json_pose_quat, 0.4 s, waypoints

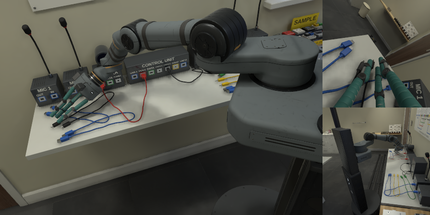R 815 121 801, 52 72 -46, 26 37 89, 25. Base. Camera 85 592 1389, 38 -68 -63, -91 -40 -11
{"arm": {"position": [0.815, 0.121, 0.801], "rotation": [0.163, 0.262, 0.812, 0.495], "gripper": 0.025}, "base": [0.000, 0.000, 0.000]}

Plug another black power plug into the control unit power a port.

{"arm": {"position": [0.819, 0.124, 0.784], "rotation": [0.172, 0.265, 0.809, 0.495]}}
